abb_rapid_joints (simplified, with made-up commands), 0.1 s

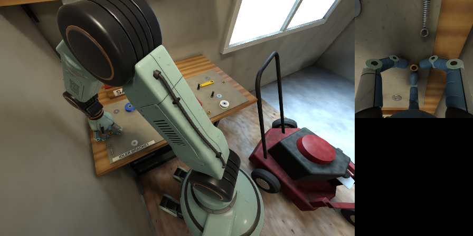R joints 1 19 107 0 43 -26, 443 -11 8, 0 0 -100, 91 41 0, 27, tips 0 -21 132, 19 11 133, -18 11 132. Torso joints 193. Base. Camera 10 143 574, 27 -54 -80, -90 -44 0
MoveAbsJ [1.3,19.0,107.3,0.3,43.4,-25.7], v10, fine, tool0;
g_MoveTo 26.7;
Set_thumb [0.0,-21.5,132.4];
Set_index [18.6,10.7,132.5];
Set_middle [-18.2,10.6,132.2];
Set_torso [193.2];
Set_base [0.0,0.0,0.0];

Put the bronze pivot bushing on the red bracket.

MoveAbsJ [1.3,19.4,107.4,0.3,42.9,-25.7], v30, fine, tool0;
g_MoveTo 20.4;
Set_thumb [0.0,-18.5,131.4];
Set_index [15.6,8.7,130.5];
Set_middle [-15.2,8.6,131.2];
Set_base [0.1,-0.1,0.0];
